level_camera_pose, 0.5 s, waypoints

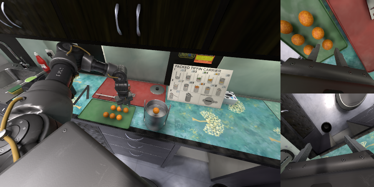R 605 331 -108, 0 100 0, -84 0 54, 110. L -110 596 471, 0 100 0, 89 0 45, 48. Base. Head 33 44. Camera 658, 0 69 72, 100 0 0
R651583223500600500416500554110 L472649368500600500589500545048 B500500500 E500500

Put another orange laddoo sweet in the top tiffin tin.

L472654368500600500590500545048
